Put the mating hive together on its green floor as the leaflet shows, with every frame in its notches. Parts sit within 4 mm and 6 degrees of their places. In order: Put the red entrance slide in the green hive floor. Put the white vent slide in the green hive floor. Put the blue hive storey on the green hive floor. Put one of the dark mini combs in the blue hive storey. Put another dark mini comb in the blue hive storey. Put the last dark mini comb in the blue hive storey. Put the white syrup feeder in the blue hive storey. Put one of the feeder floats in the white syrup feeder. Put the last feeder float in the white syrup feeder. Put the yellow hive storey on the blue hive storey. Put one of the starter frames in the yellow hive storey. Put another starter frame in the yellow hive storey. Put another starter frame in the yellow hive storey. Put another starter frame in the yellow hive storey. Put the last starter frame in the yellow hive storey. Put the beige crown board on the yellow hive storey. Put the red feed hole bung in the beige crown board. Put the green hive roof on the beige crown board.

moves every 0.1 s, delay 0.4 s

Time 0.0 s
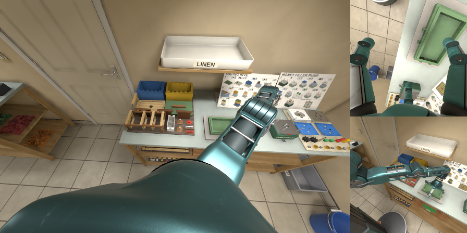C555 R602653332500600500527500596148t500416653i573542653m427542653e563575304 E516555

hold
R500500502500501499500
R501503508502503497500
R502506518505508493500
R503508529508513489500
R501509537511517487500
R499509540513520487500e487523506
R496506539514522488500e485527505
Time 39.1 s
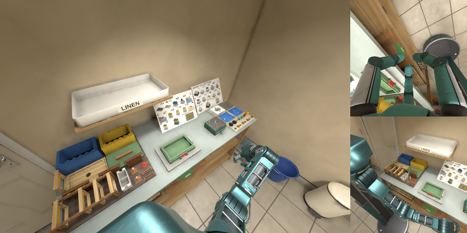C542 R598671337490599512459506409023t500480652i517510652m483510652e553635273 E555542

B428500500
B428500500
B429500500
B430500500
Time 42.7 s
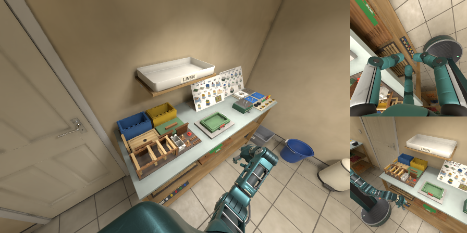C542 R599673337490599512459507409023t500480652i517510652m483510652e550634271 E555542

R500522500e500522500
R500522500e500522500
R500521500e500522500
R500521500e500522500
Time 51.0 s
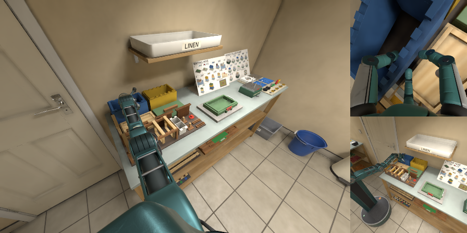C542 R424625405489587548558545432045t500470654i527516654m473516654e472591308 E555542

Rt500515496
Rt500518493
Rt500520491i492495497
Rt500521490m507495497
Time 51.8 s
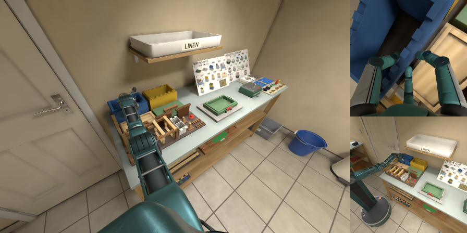C542 R424625405489587547558544432034t500476655i523513655m477513655e472590308 E555542

R499484505
R500478505
R500481503t500516493
R500488502t500514495i494496498
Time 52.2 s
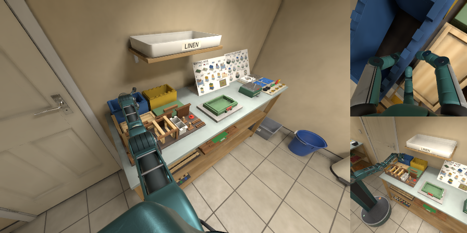C542 R424625405490588547559543431034t500477654i523513655m477513654e472590308 E555542

Rt500512496
Rt500511496m506496498
Ri495497498m505497498
Rt500511496
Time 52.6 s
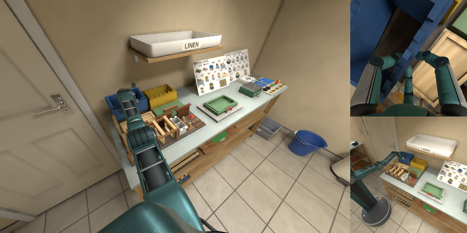C542 R424618407489588547559544432032t500478654i522513654m478513654e471584309 E555542

hold
R500497499
hold
hold
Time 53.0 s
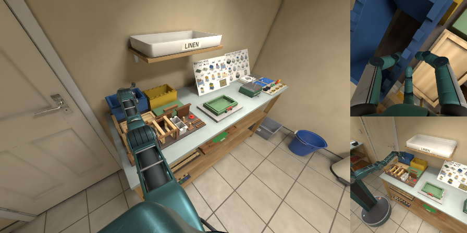C542 R424618407489588547559544432032t500477655i522512654m478513654e472583309 E555542

R500498500501500501500
hold
hold
R501490500
R502479500
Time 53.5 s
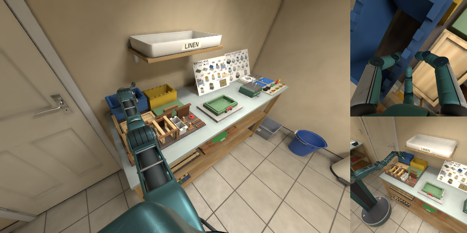C542 R424618407489587547559544432032t500477655i522512654m478513654e471584309 E555542

R503465501
R504456501501499500500
R513452500
R524457497501500501500
R536470494
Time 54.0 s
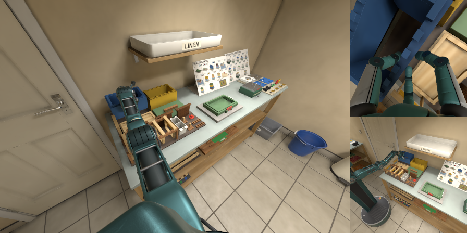C542 R424614407489587547559544432032t500477655i521512654m478513654e472582309 E555542

R544485492501501501500
R550496491500502500500
R552500490500502500500
R552502489500502500500
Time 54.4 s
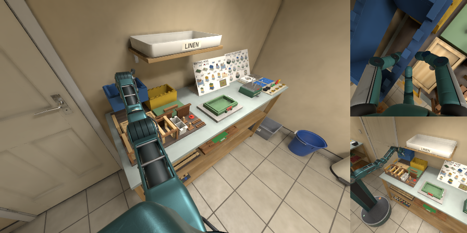C542 R430596407489587548559545433032t500477655i521512654m478513654e474577312 E555542

R552503488500502501500
R551503487
R551504485
R549504484
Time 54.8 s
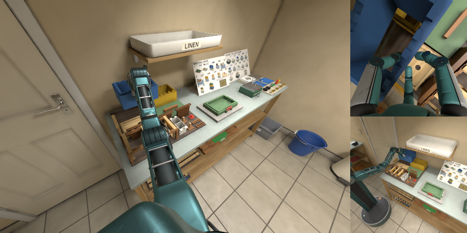C542 R449592403490587548558545432032t500477655i521512654m478513654e483589313 E555542

R546504484
R537503487
R526502490
R514500494
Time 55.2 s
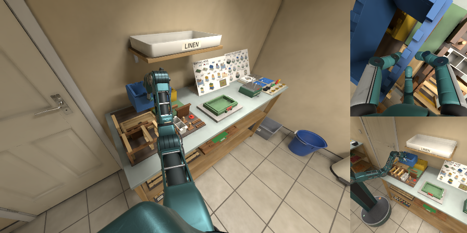C542 R471593398490587548556545431032t500477655i521512654m478513654e496599313 E555542

hold
hold
R500499500501499500500
hold
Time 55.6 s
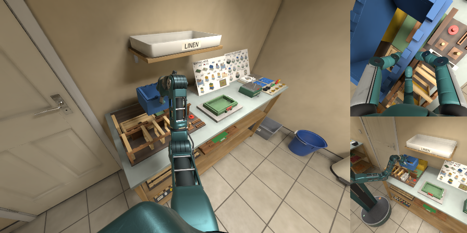C542 R487595393490587548556545431032t500477655i521512654m478513654e505604312 E555542

hold
hold
hold
hold
